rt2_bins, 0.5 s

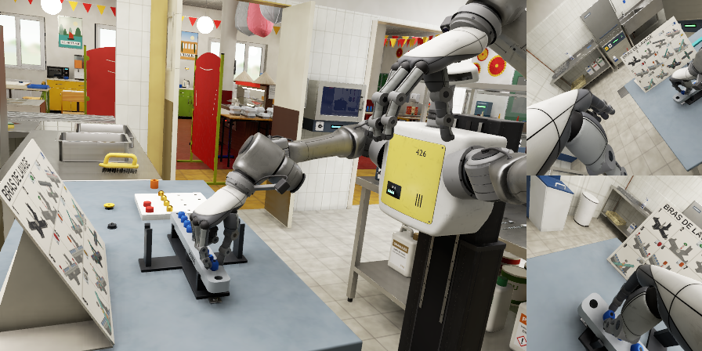R 733 162 79, 0 0 -100, 96 27 0, 4, tips 16 35 134, 17 63 135, 7 48 67, -11 47 60. L 539 439 385, 0 0 -100, -100 0 0, 104, tips 9 10 133, 25 -112 135, 7 -113 135, -11 -113 131. Base. Camera 964 911 440, -39 -89 -23, -92 38 9

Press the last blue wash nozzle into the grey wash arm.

0 128 128 122 128 128 128 255 129 128 128 128 128 128 128 128 128 128 128 128 128 128 128 128 128 128 0 128 128 128 128 128 128 128 128 128 128 128 128 128 128 128
